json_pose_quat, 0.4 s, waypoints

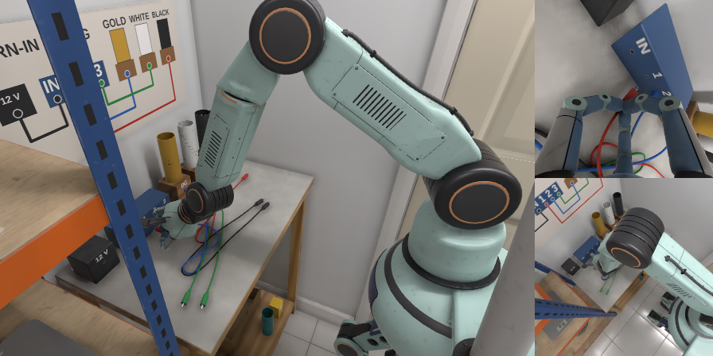R 583 101 39, 67 -5 -74, 30 -89 34, 1, tips 0 -9 133, 5 3 130, -8 6 133. Base. Camera 92 530 627, 35 -74 -57, -91 -42 0
{"arm": {"position": [0.583, 0.101, 0.039], "rotation": [0.106, 0.909, 0.208, 0.345], "gripper": 0.001, "thumb": [0.000, -0.009, 0.133], "index": [0.005, 0.003, 0.130], "middle": [-0.008, 0.006, 0.133]}, "base": [0.000, 0.000, 0.000]}

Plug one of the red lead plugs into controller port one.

{"arm": {"position": [0.607, 0.101, 0.040], "rotation": [0.104, 0.906, 0.214, 0.349], "gripper": 0.000, "thumb": [0.000, 0.000, 0.127], "index": [-0.002, -0.001, 0.125], "middle": [0.003, -0.002, 0.124]}}
